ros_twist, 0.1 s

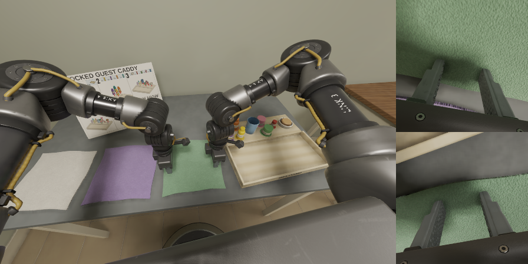R 414 -149 16, 0 0 -100, -100 7 -1, 46. L 426 50 16, 0 0 -100, -100 7 0, 46. Base. Head -11 49. Camera 126 -15 556, 65 -13 -75, -20 -98 0

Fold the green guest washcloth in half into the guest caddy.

right_twist: {linear: {x: 0.000, y: 0.000, z: 0.000}, angular: {x: 0.00, y: 0.00, z: 0.00}}
right_gripper: {position: 0.039}
left_twist: {linear: {x: 0.000, y: 0.000, z: 0.003}, angular: {x: 0.00, y: 0.00, z: 0.00}}
left_gripper: {position: 0.038}
cmd_vel: {linear: {x: 0.000, y: 0.000}, angular: {z: 0.00}}
head: {pan: 0.00, tilt: 0.00}
